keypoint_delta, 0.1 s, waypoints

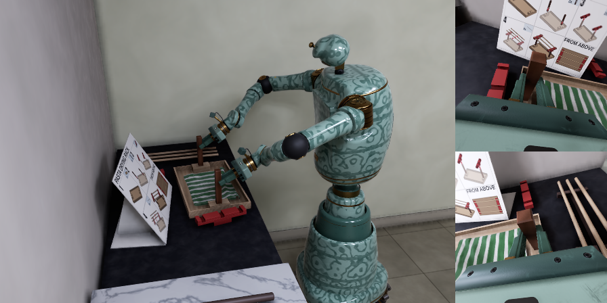R -156 858 1990, -82 54 -21, -25 0 97, 22. L -56 863 1627, -88 41 -23, -26 0 97, 22. Base. Camera 1002, -1 41 91, 100 3 0

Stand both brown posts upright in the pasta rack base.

R498497501498503519509503477 L497495500509507481498507522 B500500500
